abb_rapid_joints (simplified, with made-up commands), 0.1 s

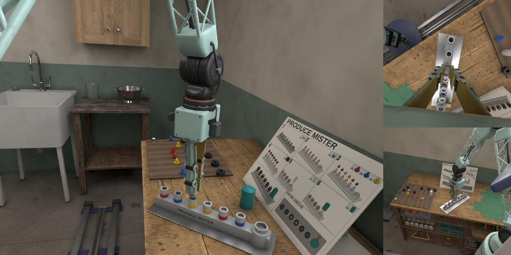R joints -6 29 128 0 23 -99, 607 63 972, 0 0 -100, 96 27 0, 15. Torso joints 148. Base. Camera 114 -346 1374, 71 62 -33, 67 -74 6
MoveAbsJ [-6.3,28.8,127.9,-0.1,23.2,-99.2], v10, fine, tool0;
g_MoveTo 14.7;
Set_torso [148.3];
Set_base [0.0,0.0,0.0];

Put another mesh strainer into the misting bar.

MoveAbsJ [-6.3,29.5,128.2,0.0,22.0,-99.2], v60, fine, tool0;
g_MoveTo 11.1;
Set_base [-0.1,0.0,0.0];
